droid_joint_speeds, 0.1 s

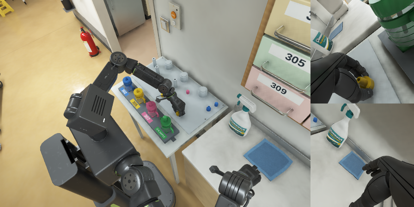R joints -63 76 91 125 87 -82 21, 376 -426 241, 0 0 -100, 100 0 0, 81, tips 13 -10 103, 18 89 104, 3 90 105, -11 90 102, -24 88 86. L joints 96 37 -119 102 109 -30 -31, 477 53 14, 0 0 -100, -16 99 0, 20, tips 12 -20 105, 20 -53 106, 5 -53 105, -8 -34 53, -18 -33 48. Torso joints 693. Base. Camera 101 -452 1009, 26 54 -80, 79 -60 -15

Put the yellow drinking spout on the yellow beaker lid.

[0.00, 0.00, 0.00, 0.00, 0.00, 0.00, 0.00, 0.00, 0.000, 0.000, 0.000, 0.000, 0.000, 0.000, 0.000, 0.000, 0.000, 0.000, 0.000, 0.000, 0.000, 0.000, 0.000, 0.06, 0.05, 0.05, 0.03, 0.05, -0.09, -0.01, 0.94, 0.000, 0.000, 0.000, 0.000, 0.000, 0.000, 0.000, 0.000, 0.000, 0.000, 0.000, -0.012, 0.000, -0.010, -0.015, 0.000, 0.000, 0.000, 0.00]
